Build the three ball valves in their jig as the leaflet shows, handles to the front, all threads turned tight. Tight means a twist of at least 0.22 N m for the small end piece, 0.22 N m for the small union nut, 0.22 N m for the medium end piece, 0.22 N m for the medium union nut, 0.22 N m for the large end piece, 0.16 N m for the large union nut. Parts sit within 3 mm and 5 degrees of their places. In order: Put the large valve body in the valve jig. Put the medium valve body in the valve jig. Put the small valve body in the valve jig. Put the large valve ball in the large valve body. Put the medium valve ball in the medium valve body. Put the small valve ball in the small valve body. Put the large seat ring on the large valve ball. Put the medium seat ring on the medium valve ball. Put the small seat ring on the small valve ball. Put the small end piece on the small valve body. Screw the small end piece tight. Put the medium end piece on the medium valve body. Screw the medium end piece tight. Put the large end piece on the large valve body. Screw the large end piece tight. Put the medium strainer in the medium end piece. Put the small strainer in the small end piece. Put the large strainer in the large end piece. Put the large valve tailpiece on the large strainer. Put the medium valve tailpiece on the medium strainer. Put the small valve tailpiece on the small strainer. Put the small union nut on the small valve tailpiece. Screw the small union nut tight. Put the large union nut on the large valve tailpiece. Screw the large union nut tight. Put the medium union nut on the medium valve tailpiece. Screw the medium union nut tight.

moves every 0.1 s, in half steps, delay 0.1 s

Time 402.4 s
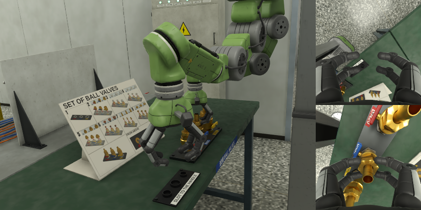C517 R534616534500600500400500500026t518478630i518520630m482520630r482480631e604563565 L505583394500600500405500467037t519527630i518474631m482474630r482526631e549541455

Rt500502499i500496498m500496498r500504498
R502496500500496500500t500499500i500501500m500501500r500499500
R504496501500492500500t500498500
R504496501500472500500t500497500i500503500m500502500r500498500
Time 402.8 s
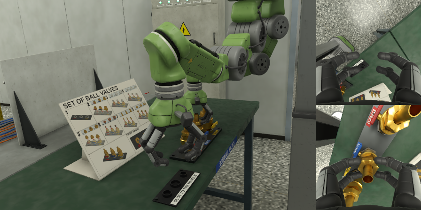C517 R534616534500600500400500498027t518478630i518520630m482521630r482479631e604563565 L505583394500600500405500467037t519527630i518474631m482474630r482526631e549541455

R504498501500448500500t500497500i500503500m500503500r500497500
R502500500500420500500t500495500i500507500m500506500r500493500
R502500500500400500500m500506500
R504500501500390500500i500504500r500495499
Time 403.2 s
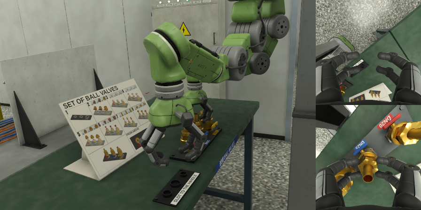C517 R534616533500600500411500455036t518473630i518525631m482525631r482474631e604562565 L505583394500600500405500467037t519527630i518474631m482474630r482526631e549541455

R502500500498386500500t500500501r500498500
R502500500498386500500
R501500502500388500500
R501498502500388500500r500501500
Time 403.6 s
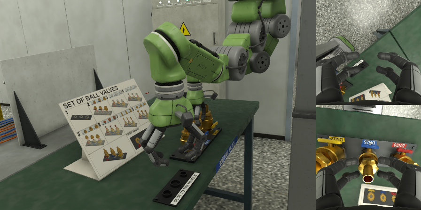C517 R534616533500600500473500404040t518472631i518528631m482528631r482471631e604561565 L505583394500600500405500467037t519527630i518474631m482474630r482526631e549541455

R502498500500386500500e500484500
R504500501500386500500
R502498500500386500500
R502498500500386500500
